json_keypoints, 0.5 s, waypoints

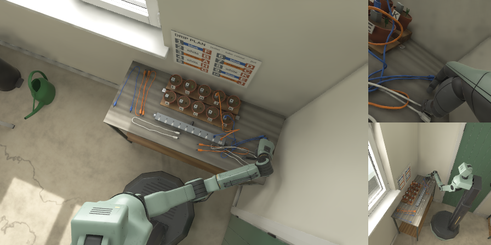R 591 -446 28, 0 0 -100, 100 -7 0, 9, tips 20 37 148, 21 76 150, 8 52 89, -13 48 80. Base. Camera 231 -148 1519, 22 10 -97, 38 -92 0
{"arm": {"points": [590.9, -445.3, 147.7, 576.9, -444.7, 27.6, 605.5, -446.7, 27.7], "thumb": [20.1, 36.6, 148.2], "index": [20.7, 76.4, 150.0], "middle": [8.0, 52.5, 89.4], "ring": [-13.4, 48.5, 79.9]}, "base": [0.0, 0.0, 0.000]}

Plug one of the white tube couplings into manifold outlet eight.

{"arm": {"points": [588.2, -472.2, 144.2, 573.6, -470.9, 24.2, 603.2, -473.3, 24.3], "thumb": [18.1, 35.0, 149.1], "index": [21.1, 76.2, 150.4], "middle": [8.0, 52.4, 89.4], "ring": [-13.5, 48.5, 80.0]}}
